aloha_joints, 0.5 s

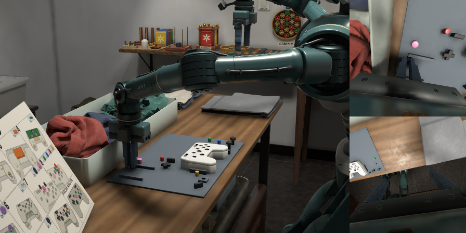R joints 123 60 -96 113 -66 104 -125, 378 -261 1130, 0 0 -100, 0 -100 0, 110. L joints 90 35 -112 68 99 -70 -58, 565 262 856, 0 0 -100, -100 -1 0, 9. Torso joints 393. Base. Camera -34 1413 1381, 36 -89 -29, -93 -37 -1
[1.577, 0.617, -1.950, 1.194, 1.720, -1.225, -1.016, 0.08, 2.138, 1.046, -1.680, 1.970, -1.155, 1.810, -2.183, 1.00, 0.393, 0.000, 0.000, 0.000]

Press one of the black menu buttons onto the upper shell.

[1.663, 0.681, -1.964, 1.402, 1.703, -1.254, -1.078, 0.00, 2.137, 1.047, -1.681, 1.972, -1.157, 1.807, -2.182, 1.00, 0.394, 0.000, 0.000, 0.000]
